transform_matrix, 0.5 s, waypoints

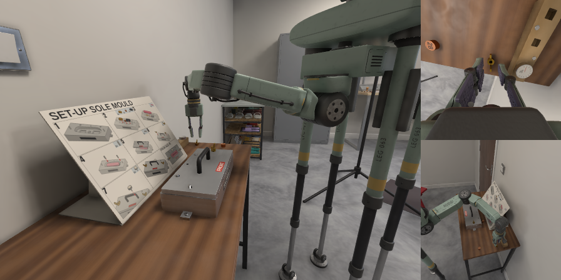R 508 -460 864, -1 0 -100, 90 -44 -1, 29. Base. Camera 826 409 1109, -40 -87 -29, -90 43 -4
matrix: 0.445 0.896 -0.006 0.508 0.896 -0.445 0.004 -0.460 0.001 -0.007 -1.000 0.864; gripper: 0.029
base: 0.000 0.000 0.000

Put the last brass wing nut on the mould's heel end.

matrix: 0.441 0.897 -0.001 0.508 0.897 -0.441 0.000 -0.462 -0.001 -0.001 -1.000 0.823
